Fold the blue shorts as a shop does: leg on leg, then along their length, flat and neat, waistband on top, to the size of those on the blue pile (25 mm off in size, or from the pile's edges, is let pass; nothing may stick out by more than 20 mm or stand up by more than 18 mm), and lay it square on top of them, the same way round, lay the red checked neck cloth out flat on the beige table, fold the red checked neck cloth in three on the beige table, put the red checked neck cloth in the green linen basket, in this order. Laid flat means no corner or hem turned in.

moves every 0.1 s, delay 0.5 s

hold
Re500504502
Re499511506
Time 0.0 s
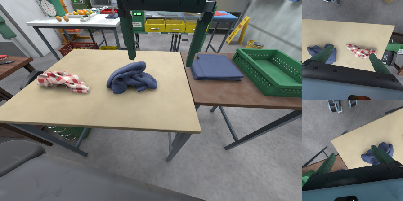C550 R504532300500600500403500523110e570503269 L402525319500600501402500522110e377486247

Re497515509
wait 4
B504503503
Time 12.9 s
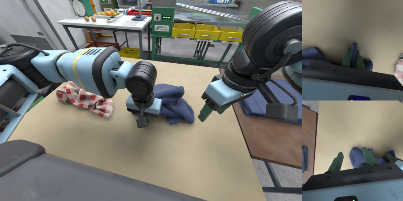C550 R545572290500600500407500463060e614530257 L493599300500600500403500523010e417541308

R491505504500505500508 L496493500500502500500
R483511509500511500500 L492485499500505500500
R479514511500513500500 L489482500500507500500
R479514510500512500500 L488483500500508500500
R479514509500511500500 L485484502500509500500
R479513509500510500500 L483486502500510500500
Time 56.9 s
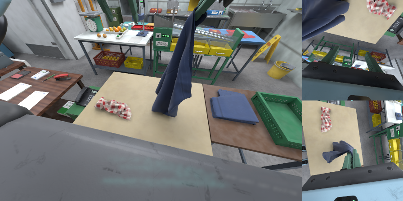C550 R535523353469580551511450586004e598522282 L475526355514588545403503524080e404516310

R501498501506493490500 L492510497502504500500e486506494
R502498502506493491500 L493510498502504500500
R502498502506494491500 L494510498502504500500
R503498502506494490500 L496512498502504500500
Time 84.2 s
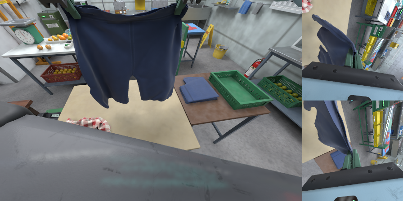C550 R521521362489576564487436575004e580516287 L440521349489576564488435575003e381514293

R497500500500499500500 L497500497500499501500 B500501494
R497500500
L498500499500499500500 B501501498
hold
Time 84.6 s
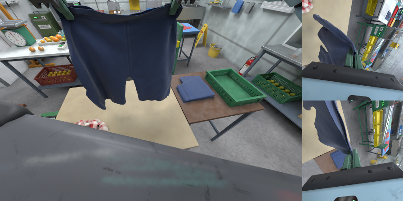C550 R517521363487576563485435575004e578516287 L436521347487577563485436575003e380516291

hold
hold
hold
hold
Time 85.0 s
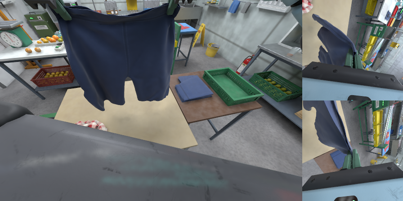C550 R516521363487576563484435575004e576516288 L435521346486577563484436575003e379516291

R498500493498502504500 L496501503499503502500
R497501486496504508500 L492502507498505504500
R496501483496504509500 L491502508498506505500
R496501483496504510500 L491501507498506505500
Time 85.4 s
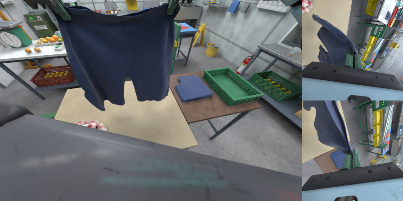C550 R516521363487576563484435575004e576516288 L435521346486577563484436575003e379516291

R495502483495505510500 L491501507497507505500
R495502484495505510500 L491501508497507505500
R494501484495504509500 L492502508498506505500
R494501484495504509500 L492502508498506505500
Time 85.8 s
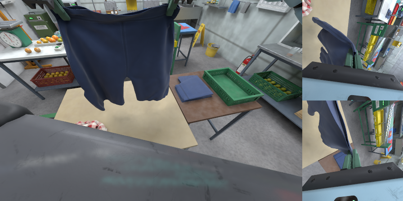C550 R514522358482577561493437578004e579517287 L433522348486577562492437577003e378517291

R494501484495505510500 L492501507498506505500
R494501485495505510500 L493501508498506505500
R493501485496504510500 L493502508498506505500
R492501485496504509500 L493502508497506506500
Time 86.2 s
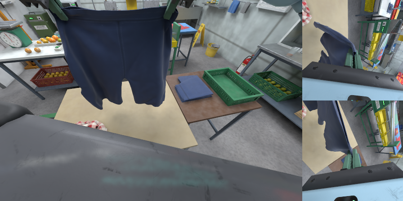C550 R512522351475578557507443582004e582520287 L429523351487579560504440580003e377519290

R492501485495505509500 L494502509498506506500
R493500486495505510500 L496502509498506505500
R493501485494505509500 L496502509498506505500
R492501485493504508500 L497502509498506505500
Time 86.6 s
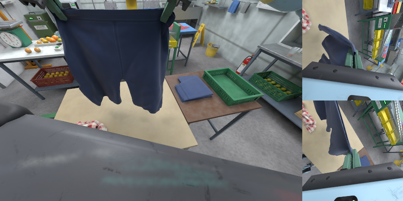C550 R508523345467578554521451584004e584522288 L427523355488580559516443581003e376520291

R490501484492504507500 L497502509498507505500
R490502484492505507500 L496503509497507505500
R490502484492505507500 L496503509497506505500
R489502483492504508500 L497503509498506505500
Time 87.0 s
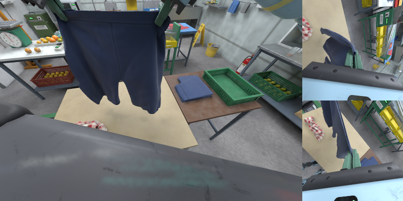C550 R504524339460577550533461586004e586525288 L425524358488581557527447580003e377520292

R488501483492504508500 L497502510498507505500
R487501483492504507500 L497502510498507505500
R486501483492504507500 L497503509498506505500
R486502484492505507500 L496504509498506505500
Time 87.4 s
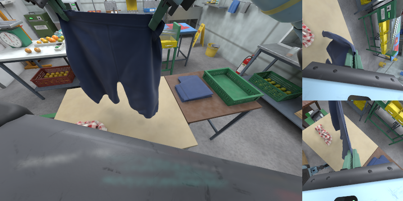C550 R500525332455578544542475587004e585526289 L424525362489583555539453579003e378520293

R486502484492505508500 L497503509498507505500
R486501485492504508500 L497502509498507505500
R485501485493504507500 L497503509499506505500e502498501
R484501486493504507500 L496503509499506505500e502498501
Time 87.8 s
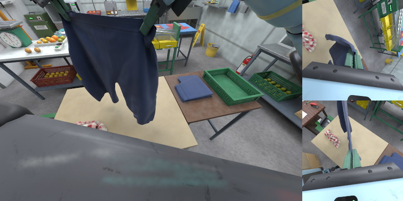C550 R494526325449577538550490586004e583527290 L424526366489584553550458576003e380520294

R484501486492504507500 L496502509498506505500e504498503
R483501487492504508500 L496503509498507505500e503500503
R483501489492504508500 L497504509498507505500e503498502
R483502490492504507500 L497504509498507505500e504498503
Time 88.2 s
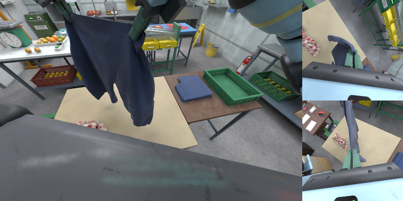C550 R487527319443575534556505583004e580529291 L423528369490585551560464571003e381520295

R482501490491504506500 L497502509499507504500e503500503
R483502491490504504500 L497503508499507504500
R482502491490503504500 L498503508499507503500
R482502491490503503500 L499503508500507503500
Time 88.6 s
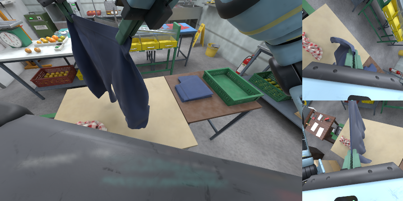C550 R480528315437572529560521577004e577532292 L422529372490587549570471566003e382519296

R481503491489503503500e482505503 L500503508500507503500
R481502491489503503500 L500503508499508503500
R480502491489504503500 L500503509499508503500
R480502491490504503500 L501502508499507503500
